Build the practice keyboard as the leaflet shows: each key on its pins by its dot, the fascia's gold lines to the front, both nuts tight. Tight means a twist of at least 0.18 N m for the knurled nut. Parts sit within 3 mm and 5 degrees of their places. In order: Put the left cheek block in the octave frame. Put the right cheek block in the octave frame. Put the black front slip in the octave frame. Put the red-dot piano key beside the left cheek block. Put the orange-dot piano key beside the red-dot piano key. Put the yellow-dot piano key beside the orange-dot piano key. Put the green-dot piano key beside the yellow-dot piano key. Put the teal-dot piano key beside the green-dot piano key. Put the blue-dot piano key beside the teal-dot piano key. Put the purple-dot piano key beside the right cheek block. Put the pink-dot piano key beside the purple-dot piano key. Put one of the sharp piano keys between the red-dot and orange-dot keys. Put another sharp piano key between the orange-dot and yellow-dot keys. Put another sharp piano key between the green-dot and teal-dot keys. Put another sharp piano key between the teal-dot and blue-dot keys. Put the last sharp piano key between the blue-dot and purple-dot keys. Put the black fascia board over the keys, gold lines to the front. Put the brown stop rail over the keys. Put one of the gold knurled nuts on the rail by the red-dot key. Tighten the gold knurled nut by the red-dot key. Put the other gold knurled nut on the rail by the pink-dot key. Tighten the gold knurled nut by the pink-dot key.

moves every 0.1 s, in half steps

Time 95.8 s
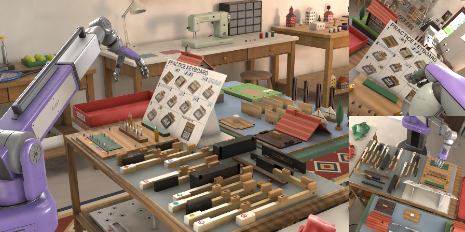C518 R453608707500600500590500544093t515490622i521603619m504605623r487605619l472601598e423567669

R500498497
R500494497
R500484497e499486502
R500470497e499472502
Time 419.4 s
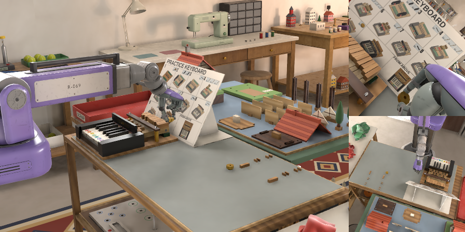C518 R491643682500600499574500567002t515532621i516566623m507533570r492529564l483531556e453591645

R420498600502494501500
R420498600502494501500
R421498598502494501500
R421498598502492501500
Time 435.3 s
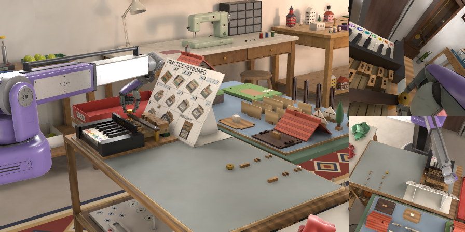C518 R447652739499600500400499491007t515529622i515566623m507536586r491531578l482532570e462600723

Rt502518493i503481496m500498496r500499496l501499496
Rt503522492i504477494m500498496r500499496l502499496
R500496497500508500500m500498496r500499496l502499496
R500496497500528500500t503523491i503478493m500498496r500499496l502500496
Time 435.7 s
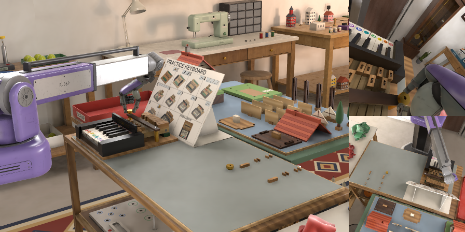C518 R446652739499600500400499493004t515530621i517564623m507534582r491530575l483531566e462600722

R500498497501552498500m500499496r500499496l501499496
R500498497501580498500m500499496r500499496l501499496
R500498497500598500500m500499496r500499496l500499496
R500498497500604500500m500499496r500499496
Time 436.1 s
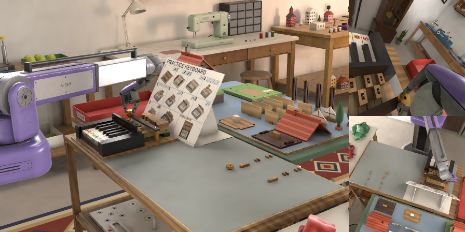C518 R447652739499600499410500544003t515530621i516564623m507532577r492529570l484530560e461600708

R500498497501608498500m500499496r500499496
R500498497501606498500m500499496r500500496l501501498
R500498497501606498500
R500498497501608498500t504522491m500500497r500500496l500501499
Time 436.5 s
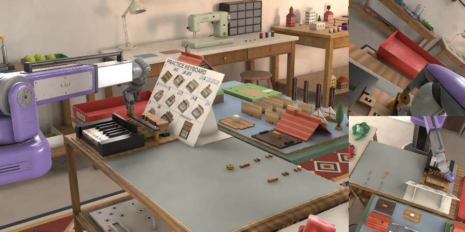C518 R447652739499600498459501591002t515531621i516564623m507531573r492528567l484530558e447599692

R498498496503606497500
R498496496501606496500
R498496499500604497500t503522492i503477493m500501498r500501497
R498498499500606497500
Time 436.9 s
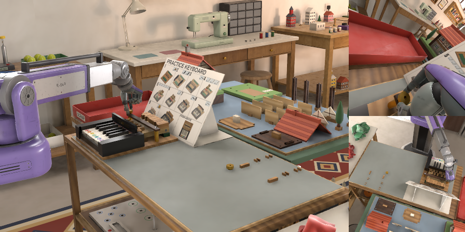C518 R447652738498600499544502590002t516531621i516565623m507532571r492528565l483531556e429599689

R498498499500606497500
R498496499501606496500
R500496500500606497500
R500498500500606497500
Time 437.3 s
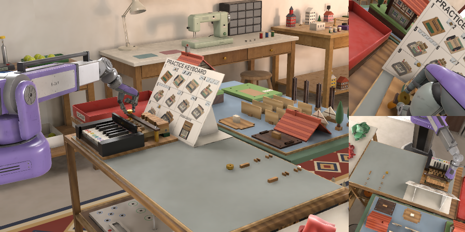C518 R447652738498600500594502534003t516531622i515565622m507532570r492529564l483531556e416599701

R500498500497608497500
R500498500497608497500
R500498500498606499500
R501498498497606500500
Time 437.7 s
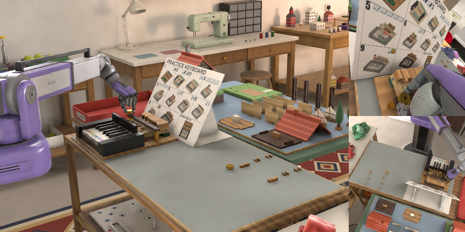C518 R446652738500600501590501457003t516531622i515564622m507532569r492529564l483531556e414599722

R501498498497598500500
R500498500497580500500
R501496498497554500500
R501496498497526500500
